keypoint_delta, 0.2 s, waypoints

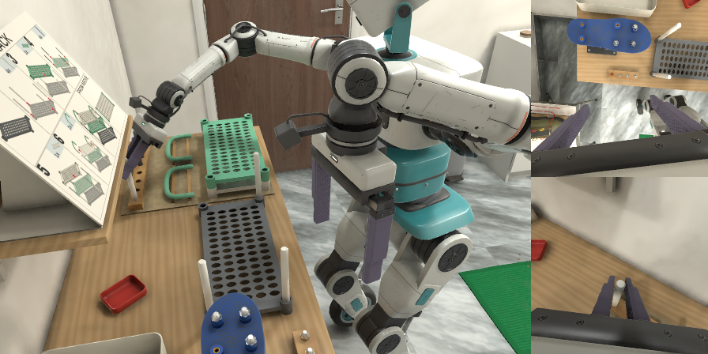R -439 654 1025, -58 71 -40, -57 0 82, 21. L 94 441 476, 0 100 0, -39 0 92, 128. Base. Camera 786, -3 56 83, 100 5 0

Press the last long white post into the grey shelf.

R500500500488500517513500482 B500500500
